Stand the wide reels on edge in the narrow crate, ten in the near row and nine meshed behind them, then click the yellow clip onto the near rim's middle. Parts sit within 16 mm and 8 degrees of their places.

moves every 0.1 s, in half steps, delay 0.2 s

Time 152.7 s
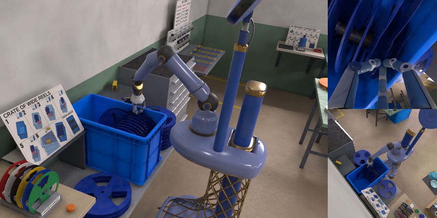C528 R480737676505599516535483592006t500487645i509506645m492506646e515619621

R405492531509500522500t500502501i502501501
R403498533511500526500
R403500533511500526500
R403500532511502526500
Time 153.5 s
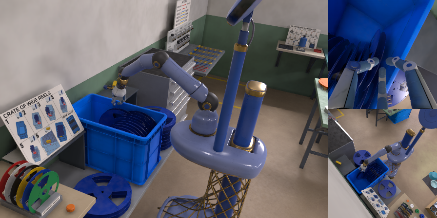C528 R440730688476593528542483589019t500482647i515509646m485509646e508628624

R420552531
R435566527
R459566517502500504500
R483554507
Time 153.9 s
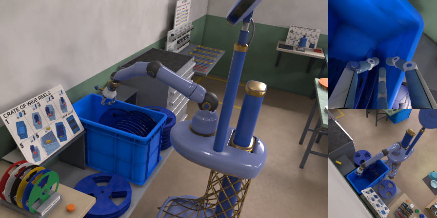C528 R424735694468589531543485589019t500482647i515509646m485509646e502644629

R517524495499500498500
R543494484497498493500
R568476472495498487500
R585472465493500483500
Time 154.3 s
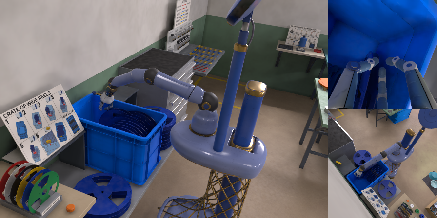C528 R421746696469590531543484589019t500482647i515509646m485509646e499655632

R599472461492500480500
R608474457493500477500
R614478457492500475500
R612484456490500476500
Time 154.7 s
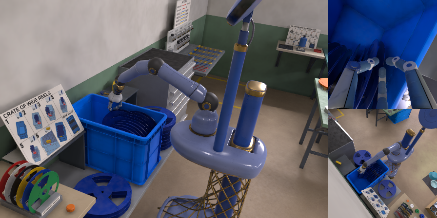C528 R439740688478594527541484590019t500482647i515509646m485508646e503639627

R604490459491502478500
R595494463492502480500
R578498470493500483500m499501501
R560500477495500487500
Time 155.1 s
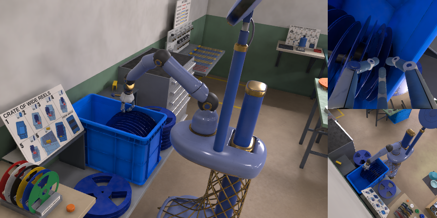C528 R462737679492597522539483591019t500482647i515509646m485508646e510625622

R536502487496500491500
Rt500498501
hold
Rt500497501m499500500
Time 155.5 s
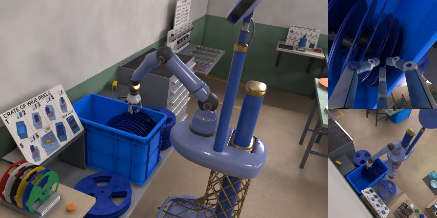C528 R473737675498598519537483591018t500484646i515509646m485509647e514620619

R500498500t500494501i503501500m496501500
R503474501494502500500t500490501i505502500m493503500
R509444501486504504500t500490501m495503500
R528416495477514507500t500496500m498502500
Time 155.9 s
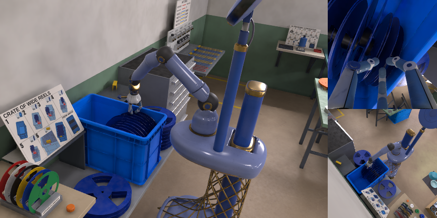C528 R473736675500598518537484591022t500481646i516510646m483510647e514619619

R549404493469526509500t500501500
R573424509464534513500t500503500
R588454529463538515500
R597480546465542519500
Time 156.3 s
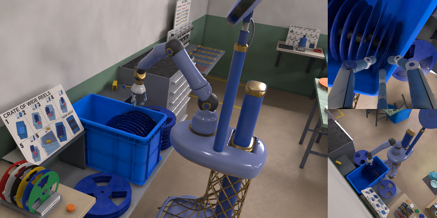C528 R480719673495600501549502587031t500475647i520511646m480512647e525610622

R598490555466542523500
R602494559470542527500
R602496559473542529500
R604498557475542530500
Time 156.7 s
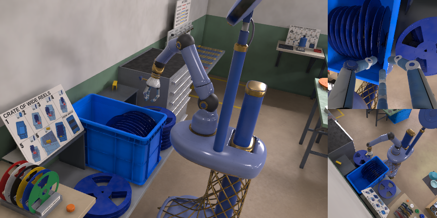C528 R499715682477595481569530565030t500477647i520511646m480512647e539605634

R603504555478542531500
R603518546481540534500
R601534536485540537500
R600548528489540537500
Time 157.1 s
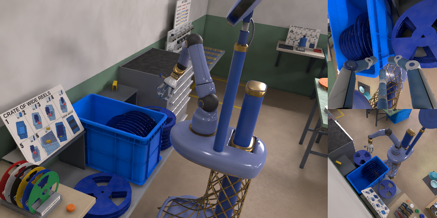C528 R520715694450584477576555536030t500477647i520511646m480512647e551606647

R601558523491542536500
R599562520494542537500
R598562518496540538500
R596564519501540539500
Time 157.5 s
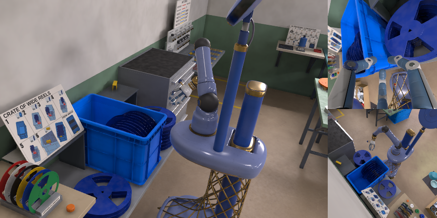C528 R540724700425565490564576509030t500477647i520511646m480512647e566615662

R594570517503540538500
R576592512504538535500e602628549
R556616505507534532500e592652540
R533634501506528526500
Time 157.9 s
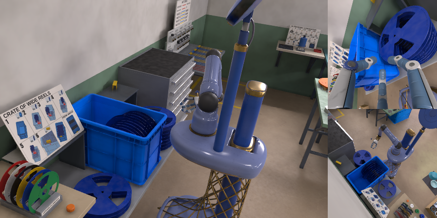C528 R557736704411544510544590495030t500477647i520511646m480512647e588634676

R514634496506520519500
R487614501506516515500
R467590509505512511500
R457554516502508506500
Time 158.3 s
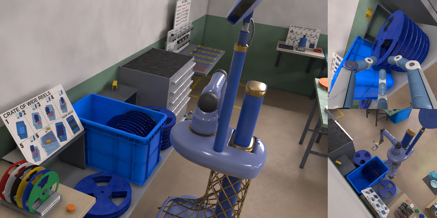C528 R566764705408523531522597492030t500477647i520511646m480512647e604666682

R459526515
R473508509499502498500
hold
hold
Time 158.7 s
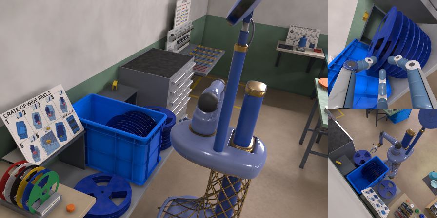C528 R558774708409519536517598493030t500477647i520511646m480512647e605682682

hold
R483500507t500505500i496498500m504497500
R470500512
R460498514t500505500i496498500m504497500
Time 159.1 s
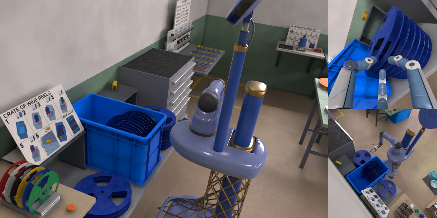C528 R557774708409519536518598493030t500477647i520511646m480512647e604682682

R460498514t500505500i496498500m505497500
R466500512t500505500i496498500
R474500511t500505500i496498500m505497500
R482498508t500505500i496498500m505497500
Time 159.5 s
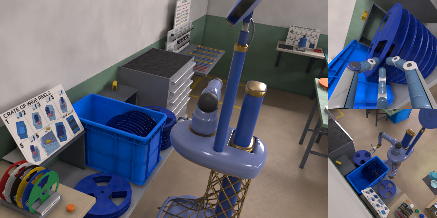C528 R549774711409519536518598493018t500484647i515509647m485508647e600681684

R489498505t500505500i496497500m505497500
R494500502t500506500i495497500m505497500
Rt500500499i495497500m505497500
Rt500499499i495497500m505497499
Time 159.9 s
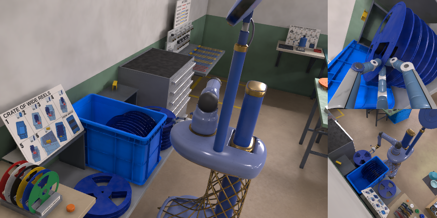C528 R546774712409519536518598493008t500489647i512507647m490506647e598681684

Ri495497500m505497499
R500496500t500512495i489494493m512493492
R500482500t500526485i473485476m528484476
R503462501498500496500t500536473i462478456m539478455
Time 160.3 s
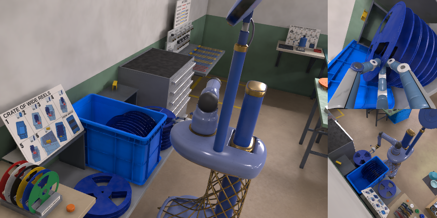C528 R546774713409519536518598493002t500488647i507504648m494504648e598681684

R503438503498498494500t500535471i461477453m539476452
R505418507496496491500t500534472e483402501
R504396514495490487500e467376494
R503376523495482483500
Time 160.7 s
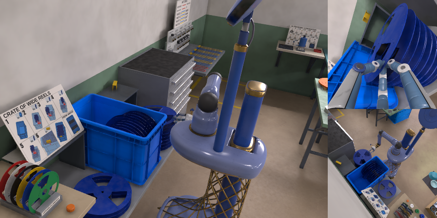C528 R546765713409523535521597492000t500493645i505504646m496504646e598672685

R500370530493476477500
R498370538494472474500
R493370540495470472500
R489368541497468471500
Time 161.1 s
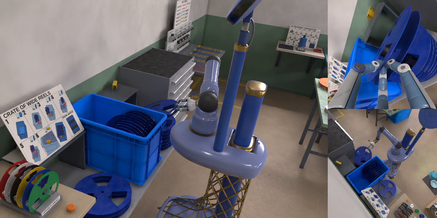C528 R547741718410538523537593491000t500493645i505504646m496505646e589644681

R482368540497466471500
R479370537499466470500
R475370534501468471500
R471372529503468471500
